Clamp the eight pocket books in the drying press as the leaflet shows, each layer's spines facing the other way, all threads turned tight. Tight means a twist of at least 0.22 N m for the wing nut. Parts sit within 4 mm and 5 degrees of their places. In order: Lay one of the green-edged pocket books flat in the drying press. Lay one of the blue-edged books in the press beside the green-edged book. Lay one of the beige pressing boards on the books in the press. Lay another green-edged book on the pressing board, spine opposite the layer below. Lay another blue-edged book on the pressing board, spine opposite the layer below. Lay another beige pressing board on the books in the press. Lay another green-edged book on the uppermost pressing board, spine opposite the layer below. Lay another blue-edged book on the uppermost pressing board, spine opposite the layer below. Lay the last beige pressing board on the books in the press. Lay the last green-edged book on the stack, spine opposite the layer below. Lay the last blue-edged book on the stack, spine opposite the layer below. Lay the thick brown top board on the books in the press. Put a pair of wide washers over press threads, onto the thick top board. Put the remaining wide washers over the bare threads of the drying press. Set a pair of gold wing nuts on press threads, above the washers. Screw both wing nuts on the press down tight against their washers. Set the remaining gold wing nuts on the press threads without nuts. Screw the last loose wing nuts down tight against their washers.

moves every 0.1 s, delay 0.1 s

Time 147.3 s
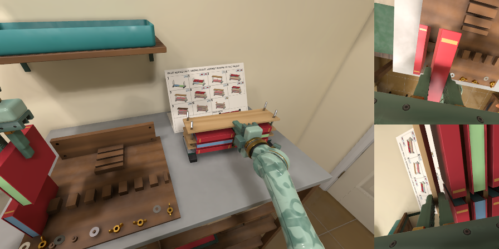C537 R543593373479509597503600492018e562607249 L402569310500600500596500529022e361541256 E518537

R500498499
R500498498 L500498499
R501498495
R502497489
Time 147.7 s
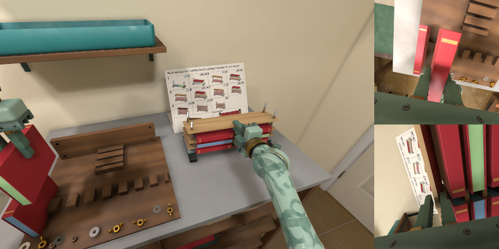C537 R543593372479509597503600491014e562607249 L401569310500600500596500529022e361541256 E518537

R504496482
R505497478
R506497478
R505499482
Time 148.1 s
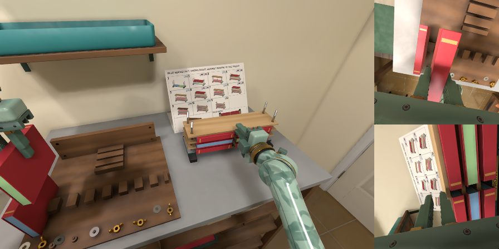C537 R545592365479509597503600491013e563610244 L402569310500600500596500529022e361541256 E518537

R503500487
R502500493
R501499497
R500499499
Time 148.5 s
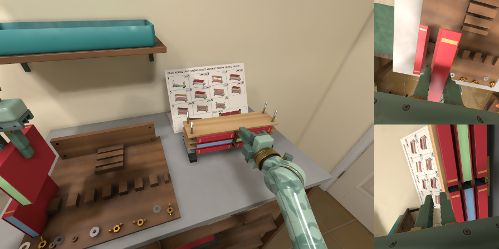C537 R546592360479509597503600491013e564612239 L402569310500600500596500529022e361541256 E518537

hold
hold
R501496496501499500540 L509499502500501497500
R501493491501499500540 L521499506499503493500
R501488486500496501525e508502493 L538500511498506487500
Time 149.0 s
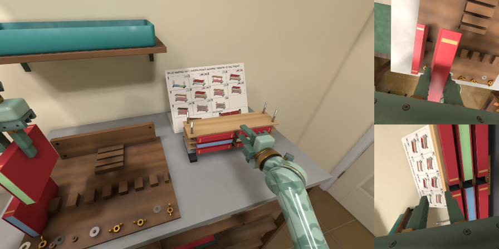C537 R546591359478508597503600492046e565612239 L404569311503600499596497527022e361541257 E518537

R499483482500493501500e518500493 L552501515498508482500
R494480479501489501500e532496493 L562500517498509478500
R491480477502485501500e541491494 L566499517497509476500
R490480475502483501500e545486494 L566498515497509476500
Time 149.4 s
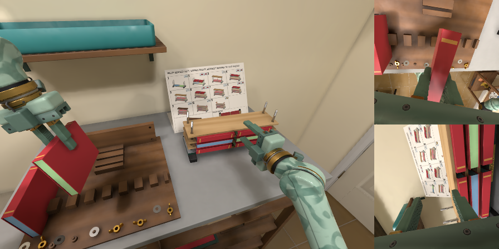C537 R544583350464507593503600494056e576611235 L431570318533594492594468515022e366540271 E518537

R490480474501483501500e545483495 L565496514497509476500
R490480472501482501500e543480494 L566494512497510475500
R491480470502482501500e541479493 L566492511497510475500
R493479468502483502500 L567491509497510474500
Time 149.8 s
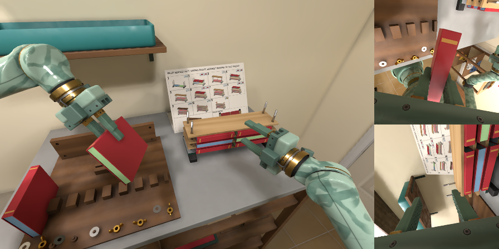C537 R540576340444505583503600496056e590606233 L455569323559579482581441505022e371539282 E518537

R493480467501483502500 L566490508496510473500
R493480466502484501500 L563488506496510473500
R494481466502484501500 L562487504496510472500
R495481466502485501500 L559487502496510472500
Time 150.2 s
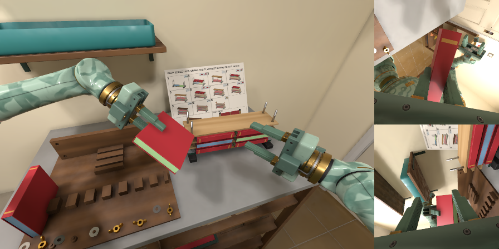C537 R537567326427502568501600498056e604598229 L483564326580550466553415499022e382543297 E518537

R495482469501486501500 L554488501497510472500
R491487477501488501500 L549490499497510472500e539529523
R488490488501492501500 L543493498496509474500e540529519
R485495499501496500500 L530496498497507481500
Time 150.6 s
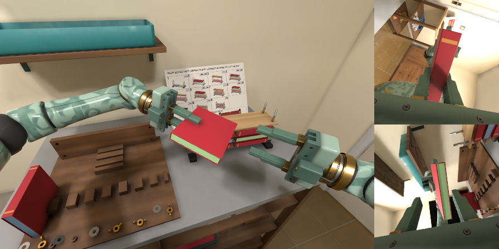C537 R534561315416500554500600500056e609593227 L506560327586514451515401498022e398553309 E518537

R483497506 L518498498498504488500
R483498509 L508498498499502493500
R485499509
R488500506
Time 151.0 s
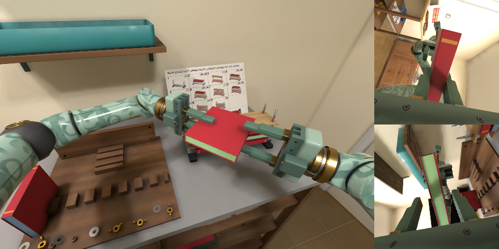C537 R526560318415500552500600501056e605594234 L513560326584500446500400500022e408561312 E518537

R493500503
R497499501
R499499500
hold
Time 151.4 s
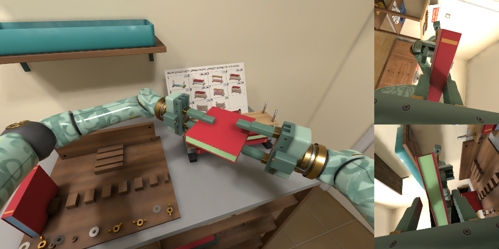C537 R524560319415500552500600500056e603594236 L513560326584500446500400500022e408561312 E518537

hold
R502500498500500500460
R503501497500500500460
R502501497500500500460
R501500498500500500478
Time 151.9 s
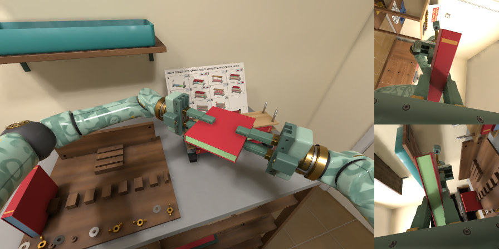C537 R525561319415500552500600500021e604594235 L513560326584500446500400500022e408561312 E518537

R500499499
R500499499
hold
hold
L499499500500500500516
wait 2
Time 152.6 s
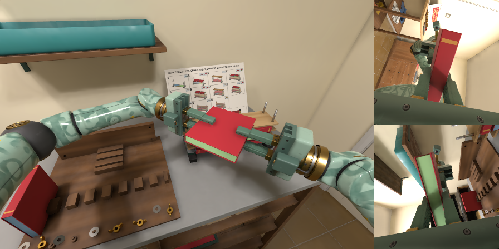C537 R525561319415500552500600500021e604594235 L513559326584500446500400500033e408561312 E518537

hold
L496500502
L489500506
R501499502500501501500 L477501512500499502500
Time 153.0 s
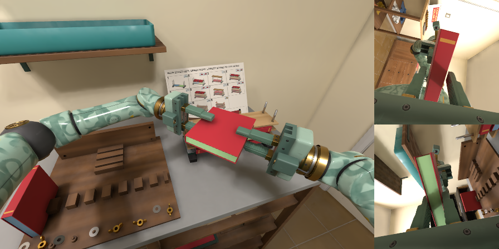C537 R525561318415501552501600500021e604594235 L510559328584500446500400500038e407561312 E518537

R503501506500502501500 L463505517501498505500
R507506515500506500500 L453512515502496511500
R512511526500511500500 L449520508502493518500
R517514534500514500500 L446525500503490523500
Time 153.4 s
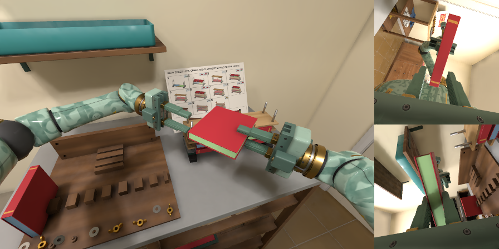C537 R528563323418501558501600499021e604595235 L495563333586511450512401499038e400558309 E518537

R521516538499515500500 L444528495504489526500
R524517539499516500500e486508506 L441528493504490527500
R526517538499517500500e483510506 L440527491504490527500
R528518538499518499500e482510506 L438525489504490527500
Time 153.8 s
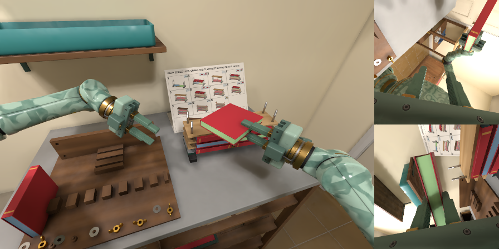C537 R537570340433503574501600498021e599597237 L471575332583545466547412499038e381549296 E518537

R529518536499518499500e481510507 L436522486503490527500
R530518534499517500500e479510508 L436518485503490526500
R532519533499517500500e476510509 L436516483504490526500
R532517530499517499500 L436513481503491526500
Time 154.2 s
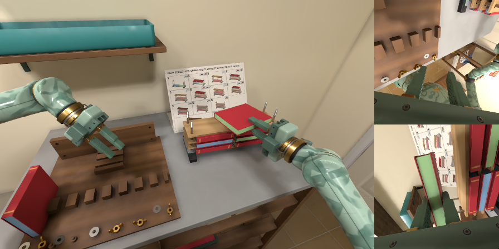C537 R550579356454505589502600495021e591601241 L443584326564574481576436505038e369543279 E518537

R532517528499517499500 L435509479503491526500
R527514522500514500500 L435505477503490525500
R518510514500510500500 L436502476503490525500
R510505507500506500500 L438498474503491525500e494493460
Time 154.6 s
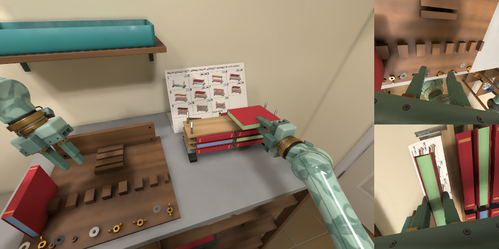C537 R563586367476507597502600493021e581604245 L412588316531595494594470518038e361539255 E518537

R504501502 L440494473503491525500
L450493477502492521500
L466493483501495514500
R500499500 L481496491501498508500
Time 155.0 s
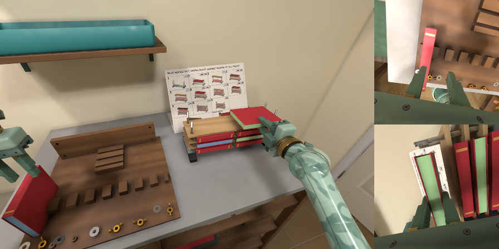C537 R564587368478507597501600493021e580604246 L392586307504600500596497528038e360535241 E518537

L492498496500499504500
hold
hold
hold
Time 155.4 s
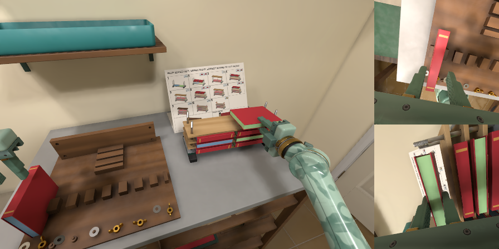C537 R564587368478507597501600493021e580604246 L390585306500600500596500529038e360534239 E518537

hold
hold
R500498499
hold
R500498499
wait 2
R501500499 L500507499
R502503500 L500516499
R503508500501500499500 L500524499
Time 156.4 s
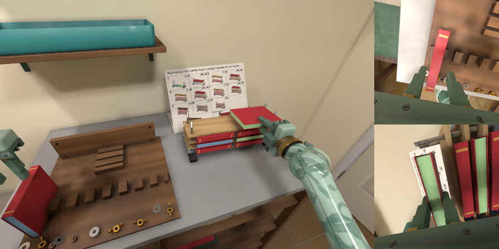C537 R564587368478507597501600493021e580604245 L390588306500600500596500529038e360534240 E518537

R503511500502499499500 L500530499
R501510500 L500530499e499507501
R501506500 L500525499e499507501
R499503499 L499517500
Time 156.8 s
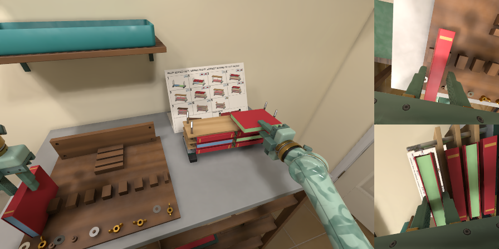C537 R565591368477506597503600494021e582604244 L390599306500600500596500529038e360536240 E518537

L499511499
L500505499
hold
hold
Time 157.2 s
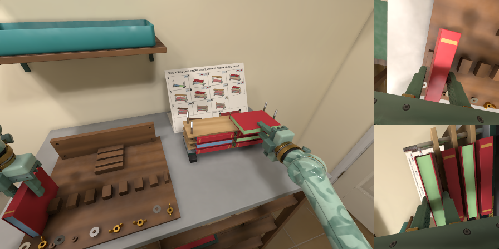C537 R565593368477506597502600494021e583604244 L390604306500600500596500529038e360537241 E518537

R500498499500500500534 L500499500500500500462
hold
hold
R500500500
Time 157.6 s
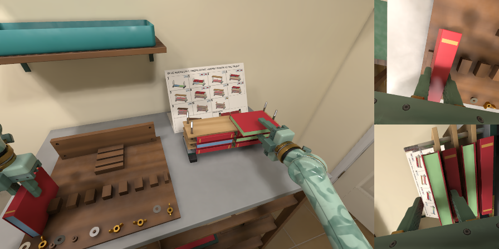C537 R565592368477506597502600494055e583604244 L390604306500600500596500529022e360537241 E518537

R500500499 L500498499
R502500494 L500490499
R503499488 L500479500
R505495481e499510485 L501462500
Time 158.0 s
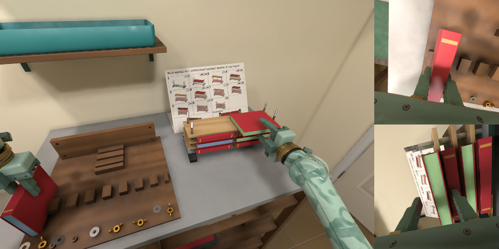C538 R566592367477507597503600494055e583604243 L390602306500600500596500529022e360537240 E518537

R505491479500501500500e498510484 L501446500
R503487490500501501500e497504495 L500439500
R500485504 L500441500
R496489516 L501456500
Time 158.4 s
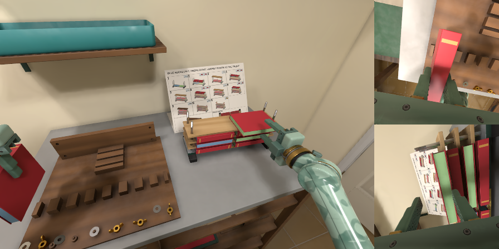C537 R567588361478506597502600494055e582607239 L389579306500600500596500529022e361533240 E518537

R495494521 L501472501500501500500
R495498517 L500486501
R497499511
hold
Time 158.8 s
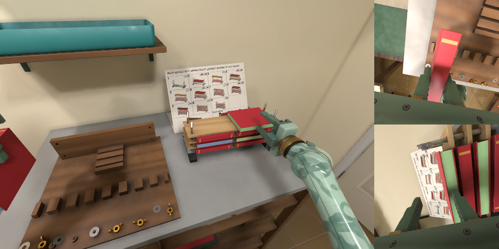C537 R565586369478506597502600494055e581604246 L390569306500600500596500528022e361530241 E518537

R500499501
R500500500
hold
L501499500500500499500
R500499502 L506499503501500496500e499507503
R499499503 L514501507501501491500
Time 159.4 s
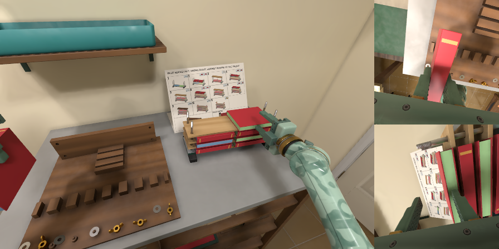C537 R565586370478506597501600494055e580603247 L390569306501600500596499528022e361530241 E518537

L526503513501503484500
R500500500 L538504518501505477500
R501499495 L547504521501506472500
R501496488 L552504521500507471500
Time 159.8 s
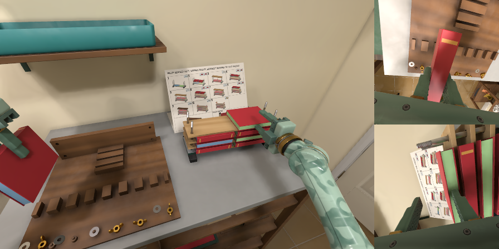C537 R565586370478506597502600494055e580603247 L403571313528596500593472523022e360537249 E518537

R498490478500496500500 L557502521499507471500
R492486470500492501500e519502482 L560500520499507471500
R483483467501487501500e526497481 L563497519498507471500
R476482466502483501500e531491484 L564495518498507471500
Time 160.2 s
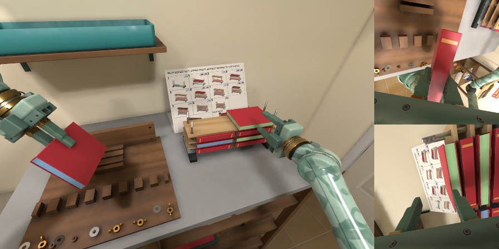C537 R562581360471506595501600494055e587604240 L428572322565575493575436514022e362541262 E518537

R474482465501481501500e533487485 L565494516497508473500
R475482463501481501500e532485486 L565492513497508474500
R476481462502482501500 L565490510497509475500
R477482461502483501500 L564489508497509477500
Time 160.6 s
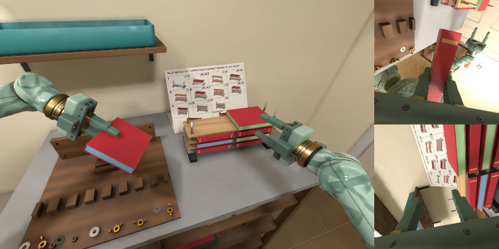C537 R553575347450504586502600496055e597600235 L453570328586548482550414510022e367542276 E518537

R477482460501482501500 L564488505497510479500
R479482460501482501500 L564487502498511480500
R481483459502483501500 L564486499499511481500e541514542
R482483459502484501500 L564486496500511482500
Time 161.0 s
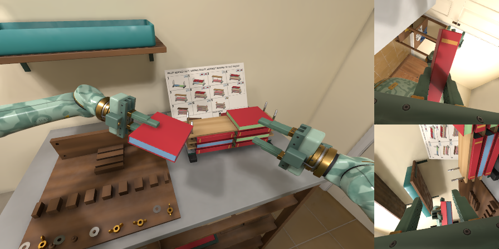C537 R543568331430502572501600498055e606595230 L480565330592519466523403508022e381548295 E518537

R481485463501485501500 L561487492503512486500
R481487471501487501500 L556490489504511489500
R480490485501491501500 L542492490504508493500
R479494498501495500500 L527496492503506496500
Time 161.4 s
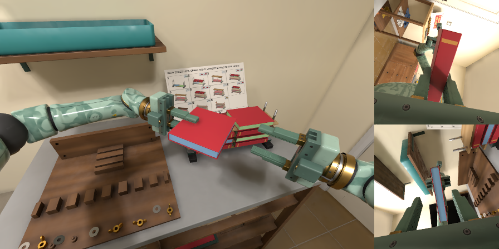C537 R535561315416500555500600500055e608593228 L508560327586501449502400503022e404554312 E518537

R478497506 L512497495502503498500
R480499509500499500500
R486499507
R491499504
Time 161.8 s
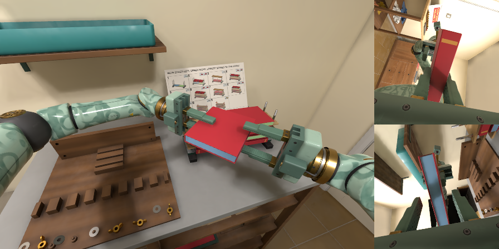C537 R527560318415500552500600500055e605594233 L513560326584501446501400500022e408555313 E518537

R496499502 L500499499500500499500
hold
R500500499
hold
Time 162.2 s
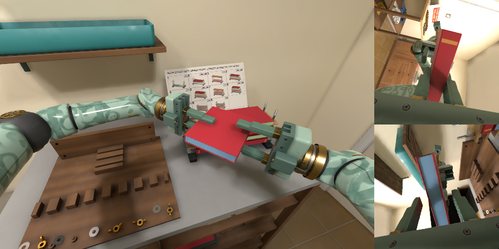C537 R524560319415500552500600500055e604594235 L513560326584500446500400500022e407555313 E518537

hold
hold
hold
R500500500
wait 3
R500500498500500500460
R500500497500500500460
R500500497500500500460
R500499498
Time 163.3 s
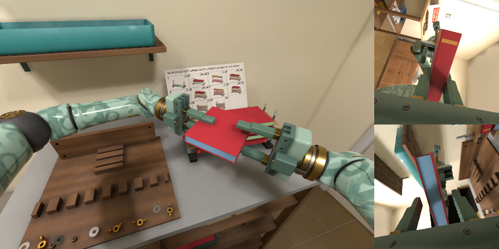C537 R525561319415500552500600500055e604594235 L513560326584500446500400500022e407555313 E518537

R500499499
hold
R500499499500500500465
R500499499
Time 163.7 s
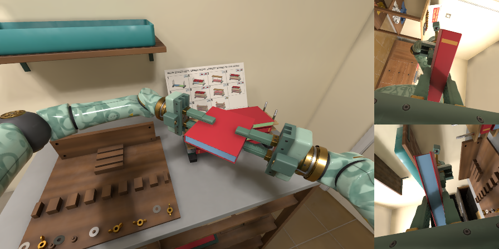C537 R525561318415500552500600500021e604594235 L513560326584500446500400500022e407555313 E518537

hold
hold
L500499499500500500516
hold
hold
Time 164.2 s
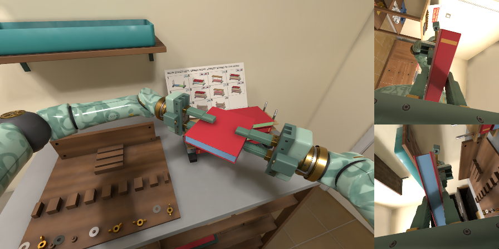C537 R525561318415501552500600500021e604594235 L513559326584500446500400500038e407555313 E518537

hold
L495500502
L488500507
R500498502 L476502513502500500500
R502499507500502500500 L463505518506500502500
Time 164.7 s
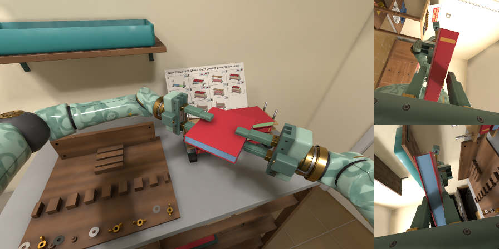C537 R525561318415501552500600500021e604594235 L511560327584500446500400500038e406555313 E518537

R506500518500506500500 L454513516513500504500e479488491
R510500530500510500500 L453521510521501506500
R512503538500513500500 L453526506527501508500
R511506542499515500500 L454530505529501510500
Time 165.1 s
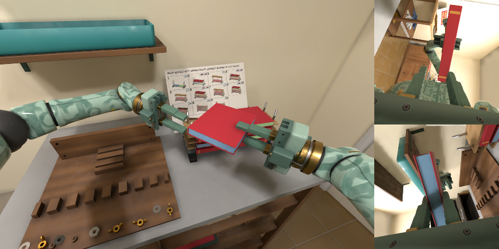C537 R528561326419501559501600499021e603594238 L493565334584515447505402481038e398551309 E518537

R509509542499517500500 L453531506531501510500
R506511539499518499500e471514514 L452529508531501510500
R504514535499518499500e463520511 L452526510531500510500
R501516531499518500500e457522508 L453524512530500510500
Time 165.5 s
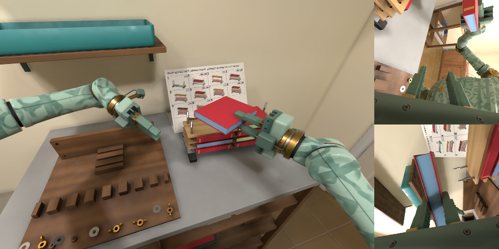C537 R532566346438504579502600496021e591598245 L470579338579550464519425437038e382546297 E518537

R498518526500518500500e451523504 L454521513530501509500
R495520521500517499500e446522500 L454517515530501509500
R491523516499517499500 L454514515530500510500
R488524511499517500500 L456509515530500510500
